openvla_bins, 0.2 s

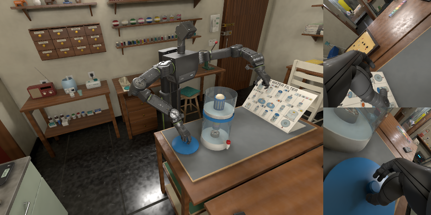R 162 223 1084, 7 85 52, 64 36 -68, 37, tips 12 14 105, 20 64 106, 5 64 105, -8 34 56, -18 33 50. L 694 -140 1124, 6 86 51, -38 -45 80, 34, tips 13 -7 93, 13 -71 93, 5 -37 62, -8 -34 56, -18 -33 50. Base. Camera 1570, -7 -85 -52

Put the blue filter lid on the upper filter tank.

128 128 128 128 128 128 120 128 128 128 128 128 128 128 128 128 127 128 128 128 128 128 128 128 128 128 128 128 109 128 128 128 128 128 128 128 128 128 128 128 128 128 128 128 128 128 128
